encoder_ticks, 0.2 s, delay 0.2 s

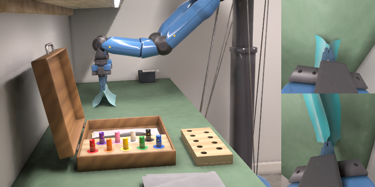R joints -12 41 58 0 -99 -77, 651 -91 96, 0 0 -100, 100 -1 0, 3. L joints -11 41 59 0 -99 100, 654 108 96, 0 0 -100, 100 -1 0, 2. Torso joints 713. Base. Camera 554 1845 449, -5 -97 -22, -100 6 -4
1908,2512,2710,2048,921,1173,3,1928,2509,2714,2050,920,3183,2,713,0,0,2048

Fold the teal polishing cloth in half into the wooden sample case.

1908,2514,2706,2047,923,1173,5,1928,2510,2712,2049,921,3183,1,756,0,0,2048
